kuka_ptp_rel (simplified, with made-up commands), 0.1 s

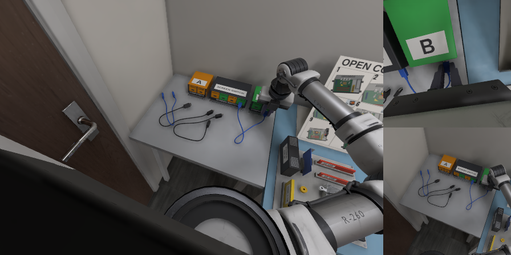R joints 60 90 -91 100 -95 83 -140, 779 -90 45, 14 0 -99, 1 -100 0, 14. Torso joints 555. Camera 238 27 574, 54 22 -81, 37 -93 0

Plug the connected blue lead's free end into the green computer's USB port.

PTP_REL {A1 -0.09, A2 -0.10, A3 -0.14, A4 -0.20, A5 -0.09, A6 -0.11, A7 -0.09}
GRIP(0.4)
